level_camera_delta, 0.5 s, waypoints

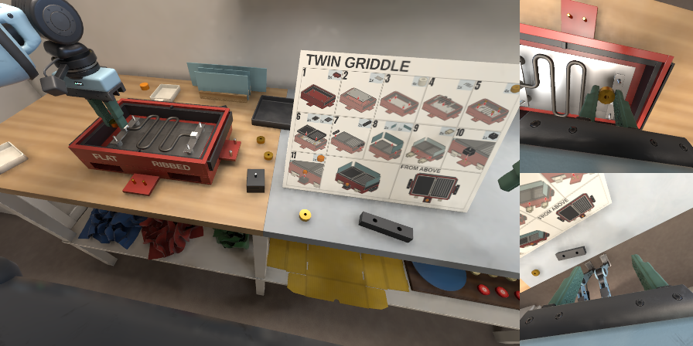R 393 233 161, 0 100 1, 91 0 -41, 80. L -353 311 424, 0 100 -1, -98 0 19, 25. Base. Head 10 50. Camera 428, 0 77 64, 100 0 0

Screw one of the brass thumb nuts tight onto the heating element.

R500500500499501500500 L478513511501496501475 B500500500
